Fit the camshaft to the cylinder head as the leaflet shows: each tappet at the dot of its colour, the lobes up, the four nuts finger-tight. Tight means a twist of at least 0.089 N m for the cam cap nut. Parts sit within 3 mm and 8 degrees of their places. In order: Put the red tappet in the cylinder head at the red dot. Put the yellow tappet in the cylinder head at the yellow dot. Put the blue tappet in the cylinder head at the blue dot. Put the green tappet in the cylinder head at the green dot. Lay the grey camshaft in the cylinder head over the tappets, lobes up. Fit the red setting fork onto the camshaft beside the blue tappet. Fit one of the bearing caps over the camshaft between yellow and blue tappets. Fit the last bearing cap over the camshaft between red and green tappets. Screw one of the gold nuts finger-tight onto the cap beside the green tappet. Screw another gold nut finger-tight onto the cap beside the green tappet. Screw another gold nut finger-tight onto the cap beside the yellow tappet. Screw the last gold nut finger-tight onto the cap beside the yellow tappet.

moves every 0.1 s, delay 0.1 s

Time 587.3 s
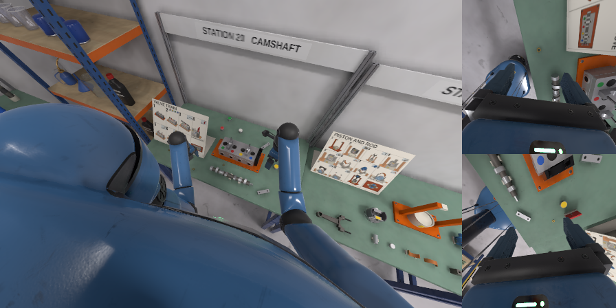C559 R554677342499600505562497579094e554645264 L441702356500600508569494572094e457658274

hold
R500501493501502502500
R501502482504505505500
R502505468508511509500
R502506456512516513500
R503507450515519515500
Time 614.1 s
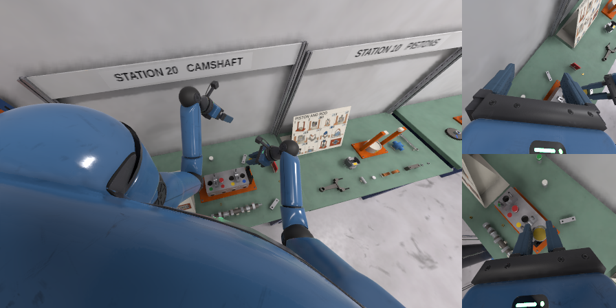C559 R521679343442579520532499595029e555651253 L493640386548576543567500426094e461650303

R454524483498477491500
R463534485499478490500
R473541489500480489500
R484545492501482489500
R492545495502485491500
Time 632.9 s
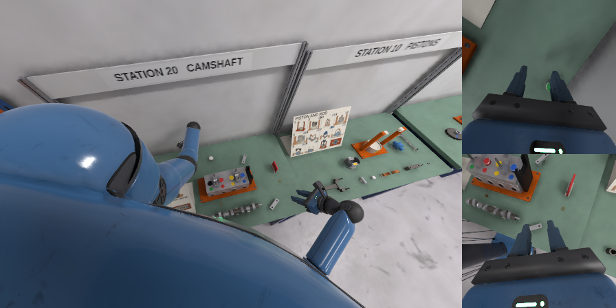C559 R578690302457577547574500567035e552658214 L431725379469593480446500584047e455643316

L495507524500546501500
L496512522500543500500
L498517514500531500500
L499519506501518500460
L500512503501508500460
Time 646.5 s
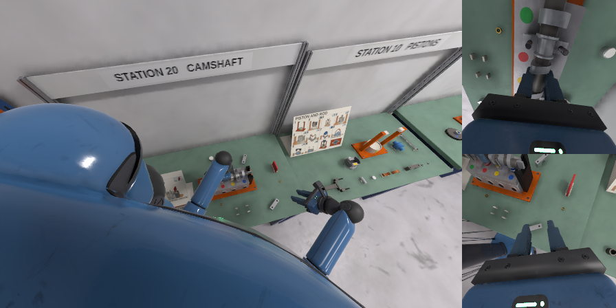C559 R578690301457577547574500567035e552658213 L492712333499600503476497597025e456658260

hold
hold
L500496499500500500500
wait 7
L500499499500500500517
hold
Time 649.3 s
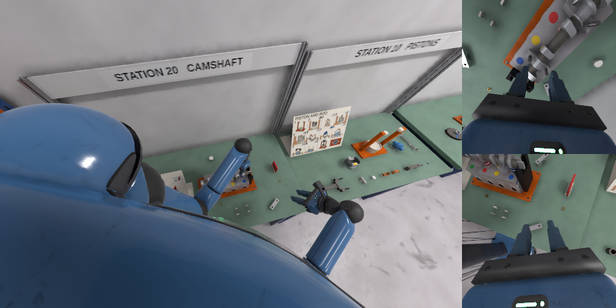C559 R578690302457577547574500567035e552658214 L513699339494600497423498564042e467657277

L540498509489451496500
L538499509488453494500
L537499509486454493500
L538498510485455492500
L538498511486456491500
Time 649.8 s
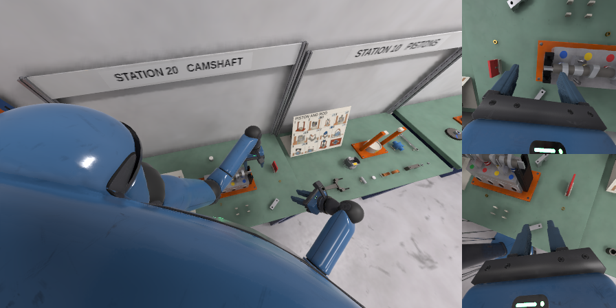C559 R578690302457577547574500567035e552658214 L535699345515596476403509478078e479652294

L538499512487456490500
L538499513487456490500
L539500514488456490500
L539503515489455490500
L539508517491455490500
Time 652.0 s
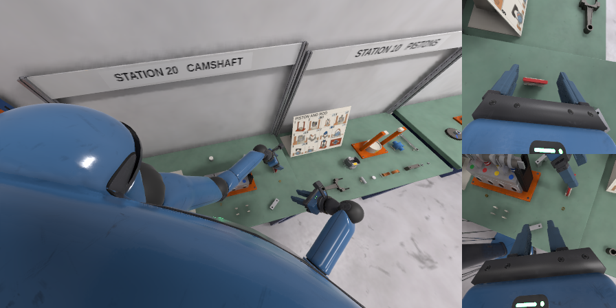C559 R578690302457577547574500567035e552658214 L575716360563576514523500403078e486649296

L499524503
L499526502
L499521501
L499512500
hold
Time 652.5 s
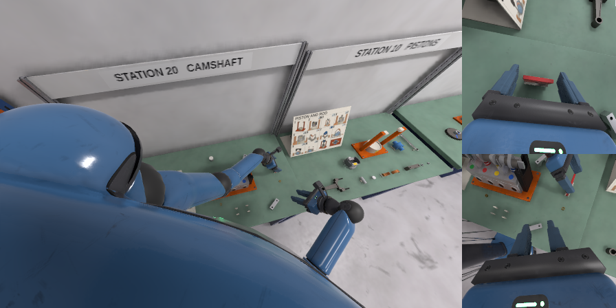C559 R578690301457577547574500567035e552658214 L575726361563576515524499403078e489646300

hold
L500499500500500501460
L500500500500500501460
L500500500500500500460
L500500500
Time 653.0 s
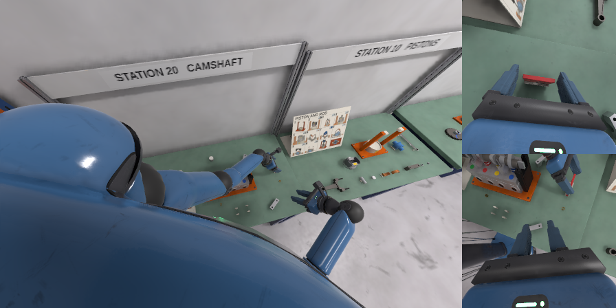C559 R578690302457577547574500567035e552658214 L575727361562577515524500403078e490646300

L500499500500500500460
L500499500500500500460
L500499500500500500490
L500499500501500500490
L500500500501500500490
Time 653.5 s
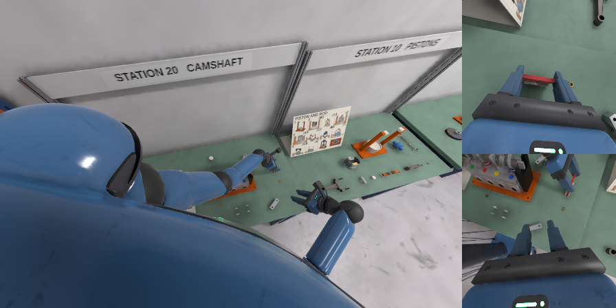C559 R578690302457577547574500567035e552658214 L575727361562577515524500403059e490646300

L500500499500500500500
hold
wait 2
L500491500
L499481500
L497470499
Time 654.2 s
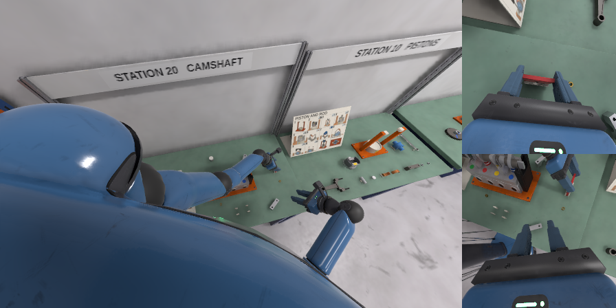C559 R578690301457577547574500567035e552658214 L575726361562577515524500403059e489646299

L492461496
L481457491
L469459487
L459465482
L452473478
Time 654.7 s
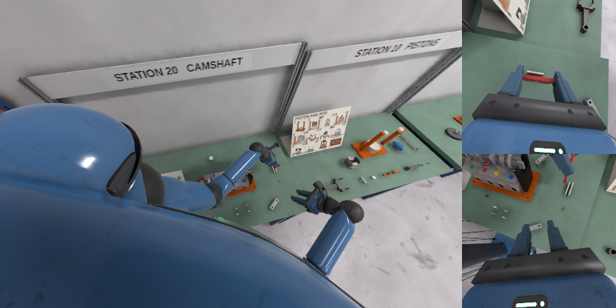C559 R578690302457577547574500567035e552658214 L566705358562577516524501403059e478653288

L447480477
L447485477
L452490478
L459494481
L472500487
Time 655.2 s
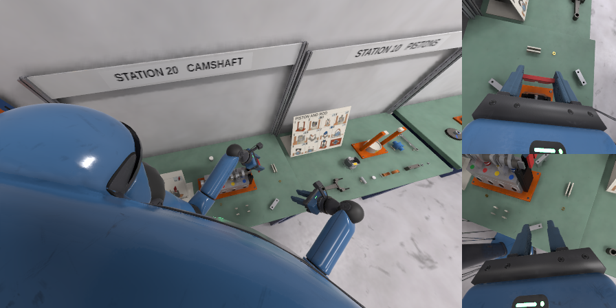C559 R578690302457577547574500567035e552658214 L539694346562577516524500403059e461658270

L483506493
L493505497
hold
hold
hold
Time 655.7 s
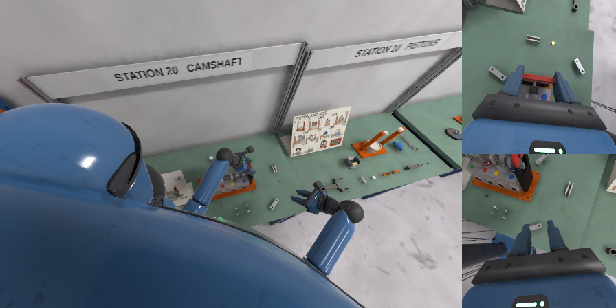C559 R578690302457577547574500567035e552658214 L531695342562577515524500403059e457658263

L499500500
hold
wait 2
L500500500
L500501500
L500503500
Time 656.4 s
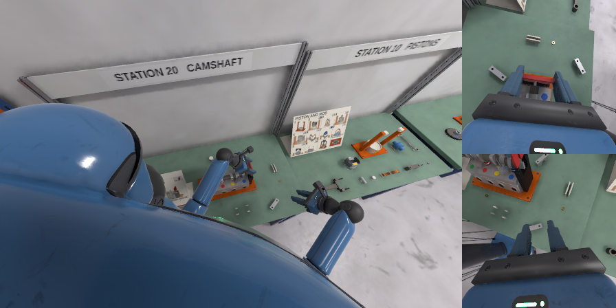C559 R578690302457577547574500567035e552658214 L530696342562577515524500403059e457658263

L500504499
L500504499
L500505500
L500505500
L500504500
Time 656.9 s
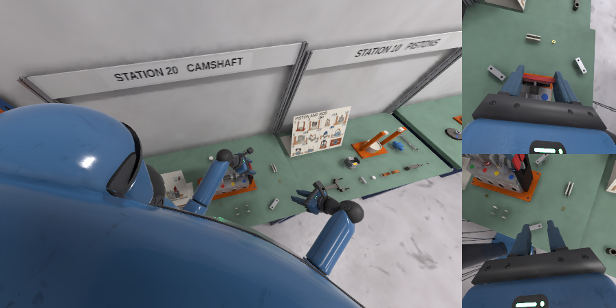C559 R578690302457577547574500567035e552658214 L531698342562577515523500403059e457658263

L500506499
L500506499
L500505499
L500504499
L500504499
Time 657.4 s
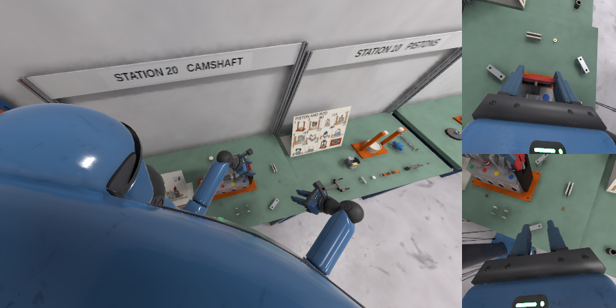C559 R578690301457577547574500567035e552658214 L530701342562577516524501403059e456658262

L500504499
L501504499
L501505499
L500505499
L500505499
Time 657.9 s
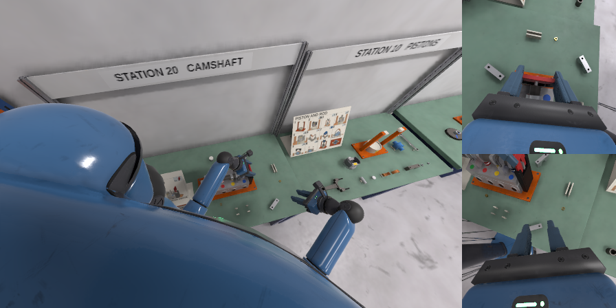C559 R578690301457577547574500567035e552658214 L531703342562577515524501403059e457658262

L501503499499500499510
L501501499500500500509
L501501499500500500500
hold
hold
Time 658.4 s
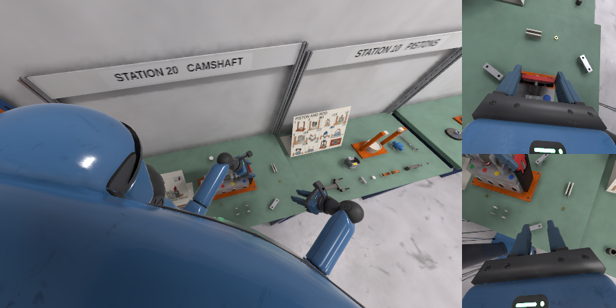C559 R578690302457577547574500567035e552658214 L531705342562577515524500403069e457658263

hold
hold
hold
R494512500500499500500 L499493500
R488526501500498500540 L500486500
R481539502500497500540 L500476500
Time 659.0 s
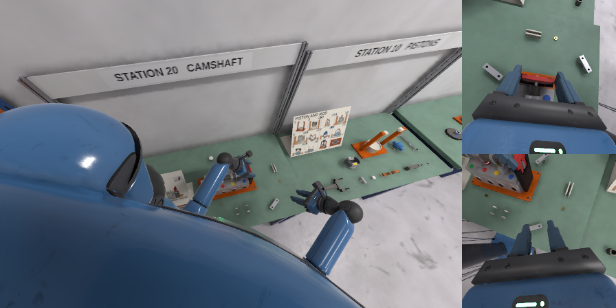C559 R577692302456577547573500568035e552658213 L531704342563576515524500403068e456658263

R476548502501496500540 L498467502
R475553502501495500540 L492459509
R477551502500496500537 L487456515500499500500
R484541502500497499500 L480459524500498500500
R492529501 L474465531
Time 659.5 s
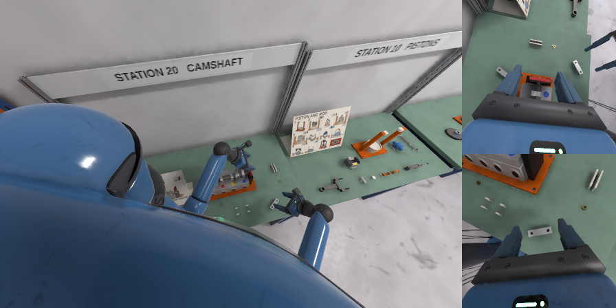C559 R565718303453576544568500573075e551658211 L527685346563576516524500403068e458658266

R497515500 L469472537500499500500
L465478541499498500500
L463483543500498500500
L463486543500498500500
L465488539500498501500
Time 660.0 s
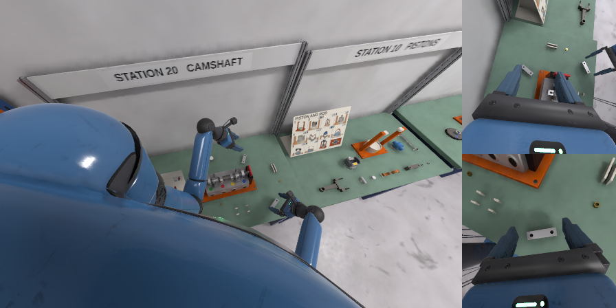C559 R562725303453577543567500574090e551658212 L510670366562576518527500404068e461657283

R500500500 L469489535
L477492527500499500500
L485494518500499500500
L492497509
hold
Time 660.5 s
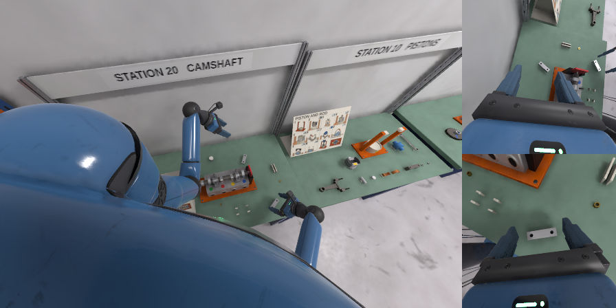C559 R563725303453577543567500574090e551658211 L495665383562576519529499404068e459652299

hold
hold
hold
hold
R500511501
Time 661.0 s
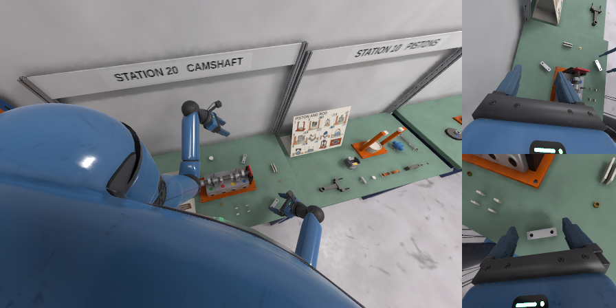C559 R563725303453577543567499574090e551658212 L495665384562576519530500405068e458652300

R500522502
R500523501
R500518500
R500510500
R500503500
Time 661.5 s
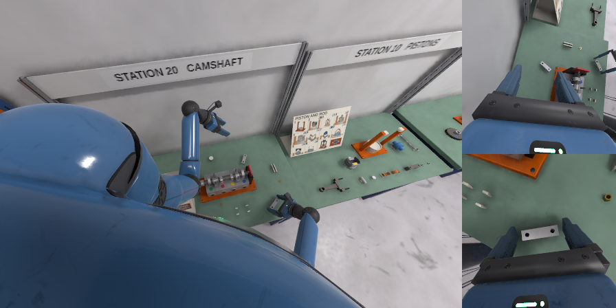C559 R562735304453577543567500574090e553658215 L495665384562576519530500405068e458652299

R500500500500500500500
R500499500500500500460
R500499500500500500460
R500500500500500500460
hold
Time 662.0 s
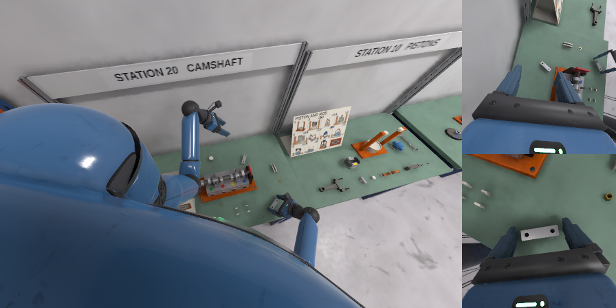C559 R563735304453577543567500574090e553658215 L495665384562576519530500405068e459652299

hold
R500499500500500500460
R500499499500500500490
R500500499500500500490
R500500500500500500490
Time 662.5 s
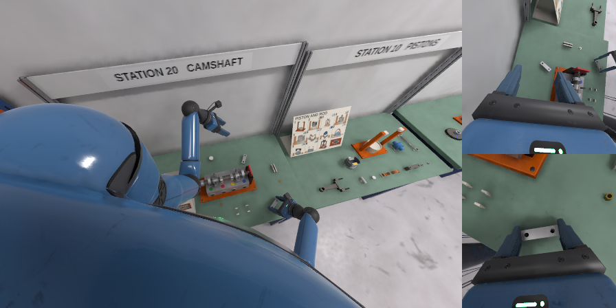C559 R562735304453577543567500574071e553658215 L495665384562576519530500405068e458652299

hold
hold
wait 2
R500491500500498500500
R499480500500497501500
R497467500500494501500
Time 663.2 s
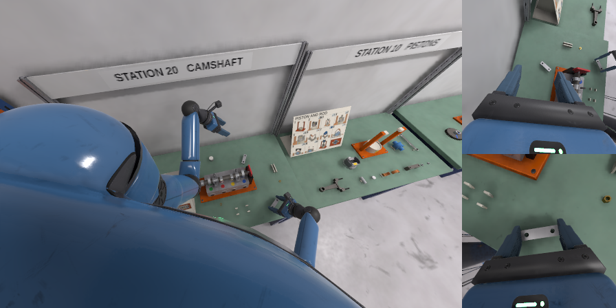C559 R562733304452577542566500575071e553658215 L495665384562576519530500405068e458652299

R495455500500489500500
R490446503500485500500
R485443507500482500500
R477447512499481501500
R470453517500481501500
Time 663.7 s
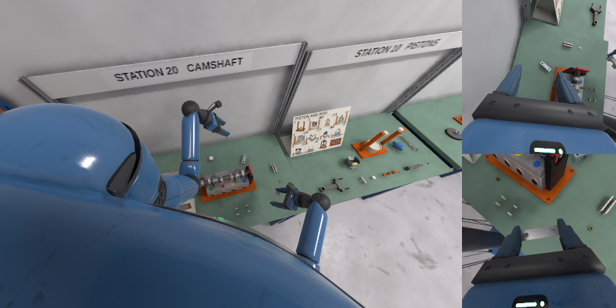C559 R557706306443577529545499589071e554658216 L495665384562576519530500405068e458652300

R462464523500480501500
R455474527500479501500
R450485530500479501500
R448494532500479501500
R447500533500480500500
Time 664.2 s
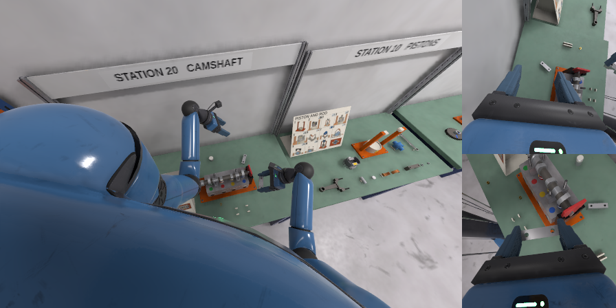C559 R534692320436577505508500600071e558656236 L495665384562576519530500405068e458652299

R448503533501482500500
R452507530501484500500
R460511524500487500500
R475514515500492500500
R488514508501497500500
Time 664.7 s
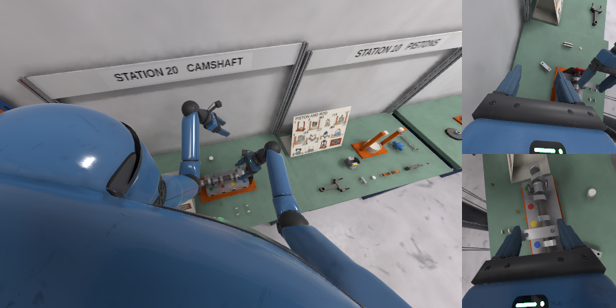C559 R510696335437577485478501598071e552645262 L495665384562576519530500405068e459652299

R496509503
hold
hold
hold
hold
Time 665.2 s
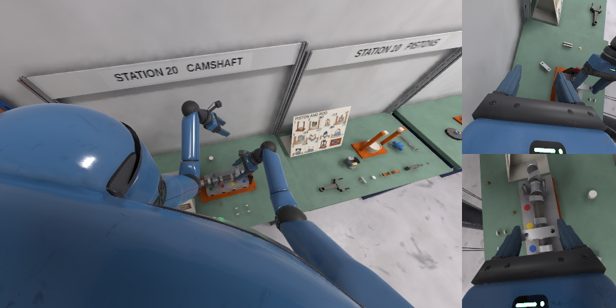C559 R508699337438577485477500597071e550643266 L495665384562576519530500405068e458652300

R499500500500499500500
R499501500
R500502501
R500503500
R500504500
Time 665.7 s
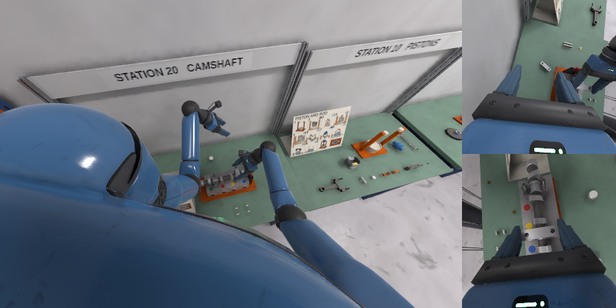C559 R507700337438577485476500597071e550643267 L495665384562576519530500405068e458652299

R500505500
R500505500
R500505499
R500504500
R500505500
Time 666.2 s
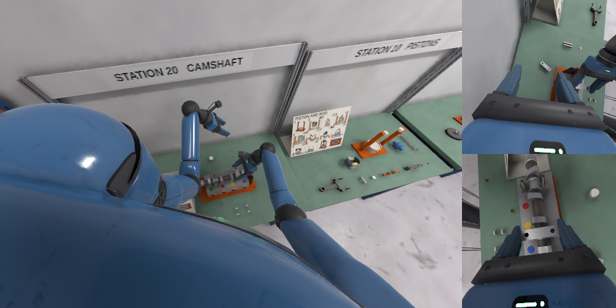C559 R507703337438577485476500597071e550642267 L495665384562576519530500405068e459652299

R500505499
R500504499
R500505499
R500505500
R500505500
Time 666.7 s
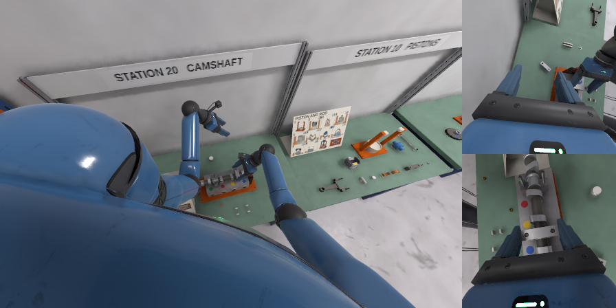C559 R507706337438577485476500597071e550642268 L495665384562576519530500405068e458652299

R500504500
R500504499500500500510
R500502499500500500509
hold
hold
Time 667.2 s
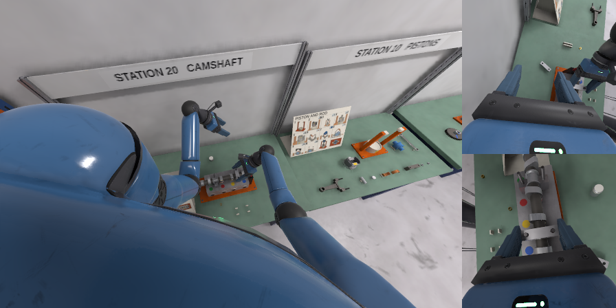C559 R507708337438577485476500597071e550641269 L495665384562576519530500405068e458652299

R500500500
hold
hold
hold
R500493500 L500486500
R501485500500501500500 L500473500
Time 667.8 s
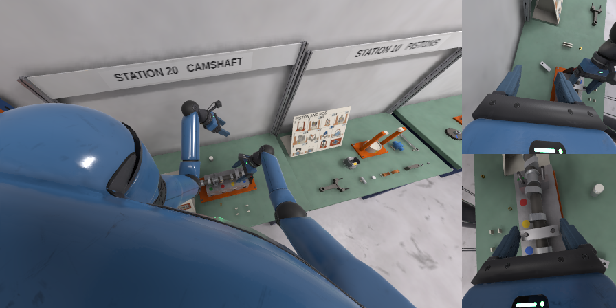C559 R507708337438577485476500597080e550641269 L495665384562576519530500405068e458652299

R505476499500506500500 L499471499
R512469497500512500500 L500475499
R524467493500517501500 L500484499
R536469490500522501500
R546475488500527500500
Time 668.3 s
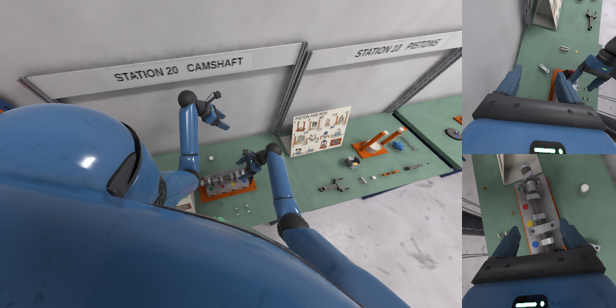C559 R513694336436577496493500600080e553648258 L495652384562576519530500405068e459650305

R553481487499531500500
R557486486499532501500
R558489486500533501500
R559491486500534500500
R560492485500533500500
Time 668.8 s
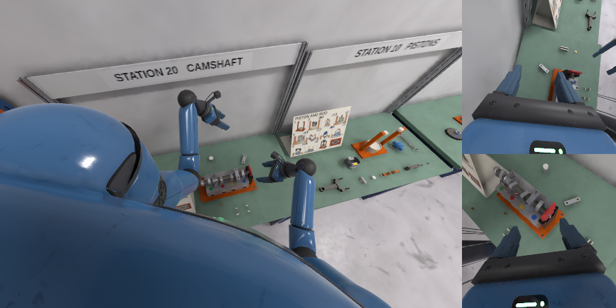C559 R542684329443576531548500588080e558656234 L494652384562576519530500405068e458650305

R560492485500532500500
R560492484499531499500
R556492484499527499500
R550493486500523500500
R539495490500517500500
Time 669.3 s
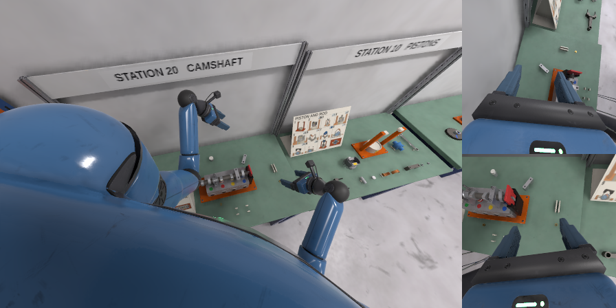C559 R574679320469577557588501547080e556658220 L494652384562576519530500405068e458650305

R528497492500511499500
R515498496
hold
R501500500
hold
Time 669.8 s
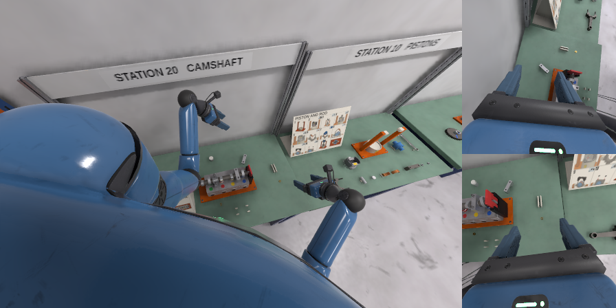C559 R587677316480577561595500531080e555658218 L494652384562576519530500405068e458650305

hold
B500500505
B500500515
B500500526
B500500535
B499500544
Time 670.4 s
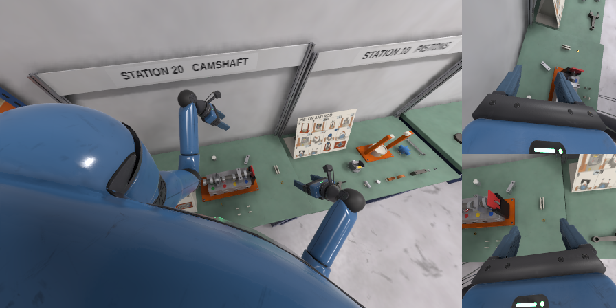C559 R586677316480577561595500531080e555658218 L494652384561577519530500405068e458650305

B499500553
B499500561
B500499567
B500499572
B499500575
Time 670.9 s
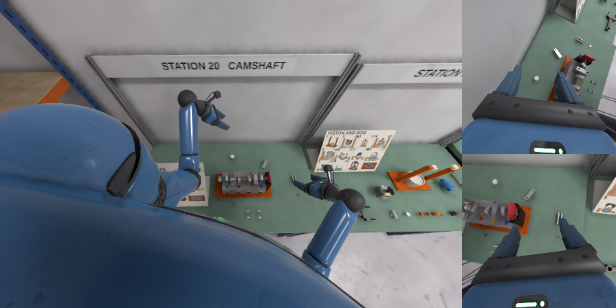C559 R587677316480577561595500531080e555658218 L494652384562576519530500405068e458650305

B499500578
B499499578
B499499577
B499500574
B500500570
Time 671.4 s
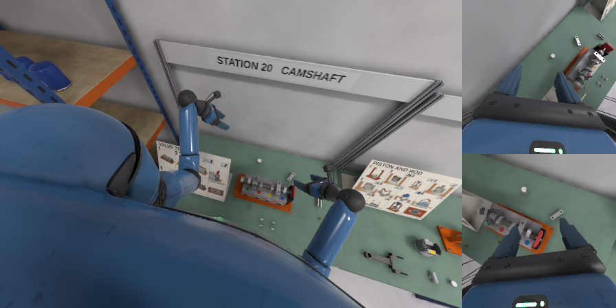C559 R587677316480577561595500531080e555658218 L494652384562576519530500405068e459650305

B500500565
B500500559
B499500551
B499499542
B500499532
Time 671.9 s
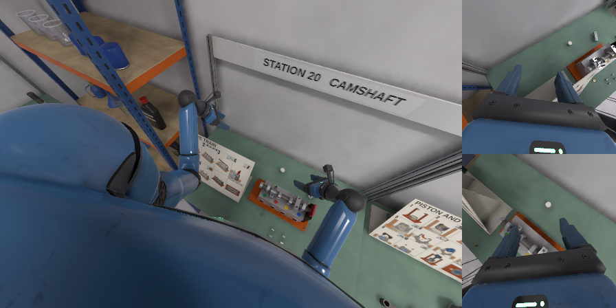C559 R587677316480577561595500531080e555658218 L494652384562576519530500405068e458650304

B500500522
B500500512
hold
hold
hold
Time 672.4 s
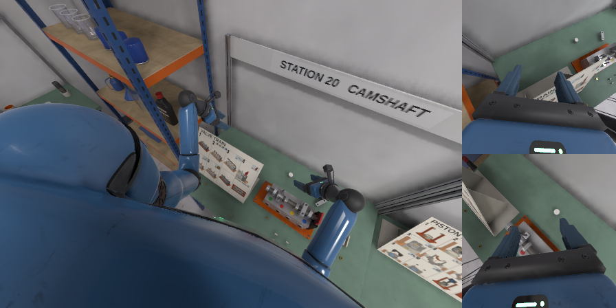C559 R587677316480577561595500531080e555658218 L494652384562576519530500405068e459650305

hold
hold
hold
R500500500 L500500500
R500501500 L500501500
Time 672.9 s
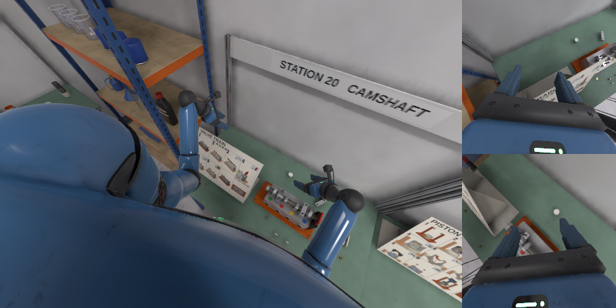C559 R587677316480577561595500531080e555658218 L494652384562576519530500405068e458650305

hold
hold
hold
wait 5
R509508498
R520519496500499500500
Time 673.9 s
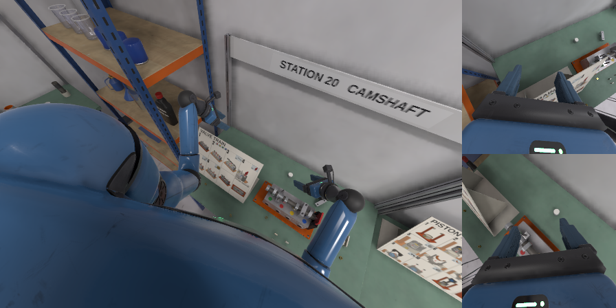C559 R587678316480577561595500531080e555658218 L494653384562576519530500405068e458650305

R530529494500498500500
R538537493500497500510
R543542492500497500500
R545544491500497500500
R545544491500497499500
